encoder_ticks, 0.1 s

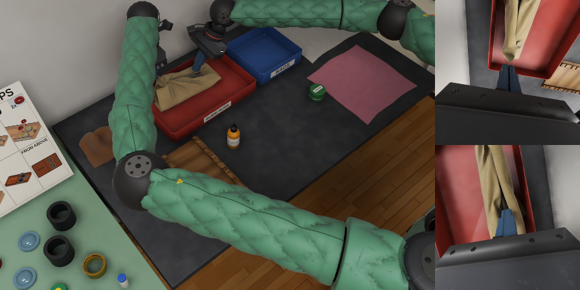R joints 80 18 -84 67 94 -64 -48, 982 75 63, 11 46 -88, 99 2 13, 0. L joints 89 33 -88 71 88 -90 -52, 976 239 132, 0 0 -100, -100 0 0, 2. Torso joints 668. Base. Camera 106 683 1091, 46 -37 -81, -62 -78 0
2963,2252,1089,2811,3123,1321,1504,0,3059,2429,1042,2854,3053,1023,1451,2,668,0,0,2048

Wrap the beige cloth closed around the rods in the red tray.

2959,2244,1088,2794,3132,1299,1493,0,3059,2429,1042,2854,3053,1023,1451,3,668,0,0,2048
